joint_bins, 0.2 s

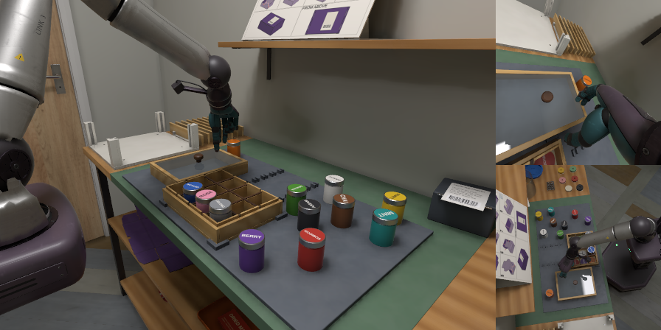R joints -37 35 -36 96 -112 -42 97, 578 174 122, -2 -1 -100, 70 71 -2, 68, tips 15 5 124, 24 88 126, 6 88 125, -10 40 66, -21 39 60. Torso joints 603. Base. Camera 93 -549 394, 59 72 -37, 77 -64 -1

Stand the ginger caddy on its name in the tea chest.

127 152 126 88 122 122 155 182 128 128 128 128 128 128 128 128 128 128 128 128 128 128 128 128 128 128 128
